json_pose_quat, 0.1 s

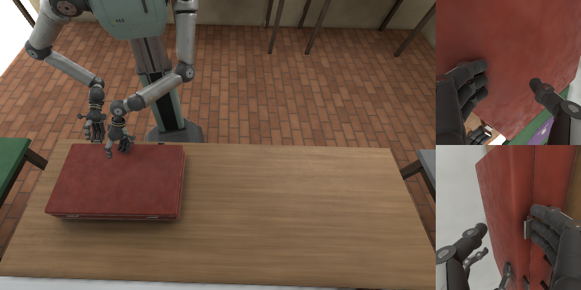R 389 -350 139, 88 -22 -41, -40 9 -91, 63, tips 0 -40 145, 23 39 147, 0 41 147, -23 42 147. L 512 -221 156, 42 -35 -84, 65 -54 54, 59, tips 0 40 145, 23 -37 147, 0 -37 147, -23 -37 147. Base. Camera 1129 145 1100, -50 12 -86, 22 98 1
{"right": {"position": [0.389, -0.350, 0.139], "rotation": [0.332, -0.518, 0.660, -0.430], "gripper": 0.063, "thumb": [0.000, -0.040, 0.145], "index": [0.023, 0.039, 0.147], "middle": [0.000, 0.041, 0.147], "ring": [-0.023, 0.042, 0.147]}, "left": {"position": [0.512, -0.221, 0.156], "rotation": [0.257, 0.868, 0.408, 0.120], "gripper": 0.059, "thumb": [0.000, 0.040, 0.145], "index": [0.023, -0.037, 0.147], "middle": [0.000, -0.037, 0.147], "ring": [-0.023, -0.037, 0.147]}, "base": [0.000, 0.000, 0.000]}

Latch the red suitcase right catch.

{"right": {"position": [0.403, -0.355, 0.141], "rotation": [0.341, -0.508, 0.656, -0.442], "gripper": 0.047, "thumb": [0.000, -0.039, 0.145], "index": [0.023, 0.038, 0.147], "middle": [0.000, 0.031, 0.147], "ring": [-0.023, 0.028, 0.146]}, "left": {"position": [0.511, -0.220, 0.143], "rotation": [0.257, 0.868, 0.408, 0.118], "gripper": 0.071, "thumb": [0.000, 0.039, 0.145], "index": [0.023, -0.049, 0.147], "middle": [0.000, -0.049, 0.148], "ring": [-0.023, -0.049, 0.147]}}
